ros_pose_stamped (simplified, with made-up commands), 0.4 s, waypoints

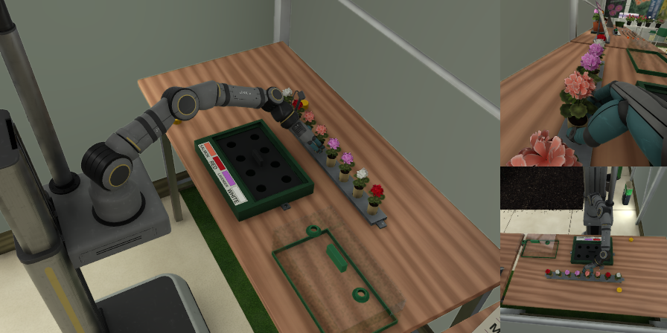R 712 -26 41, 63 -9 -77, -14 -99 0, 22, tips 13 21 104, 17 55 105, 4 55 105. Base. Camera -7 -993 1116, 31 64 -70, 90 -44 -1
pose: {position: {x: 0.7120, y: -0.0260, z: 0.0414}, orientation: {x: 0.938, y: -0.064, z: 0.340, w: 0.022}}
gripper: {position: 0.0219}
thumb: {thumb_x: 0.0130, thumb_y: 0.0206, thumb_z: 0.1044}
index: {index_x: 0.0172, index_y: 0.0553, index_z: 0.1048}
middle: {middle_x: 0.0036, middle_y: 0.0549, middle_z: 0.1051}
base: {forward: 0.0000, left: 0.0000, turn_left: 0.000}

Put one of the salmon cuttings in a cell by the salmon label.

pose: {position: {x: 0.7056, y: -0.0209, z: 0.0686}, orientation: {x: 0.938, y: -0.064, z: 0.339, w: 0.022}}
gripper: {position: 0.0068}
thumb: {thumb_x: 0.0130, thumb_y: 0.0245, thumb_z: 0.1037}
index: {index_x: 0.0171, index_y: 0.0534, index_z: 0.1044}
middle: {middle_x: 0.0036, middle_y: 0.0533, middle_z: 0.1045}
base: {forward: -0.0001, left: 0.0001, turn_left: 0.000}
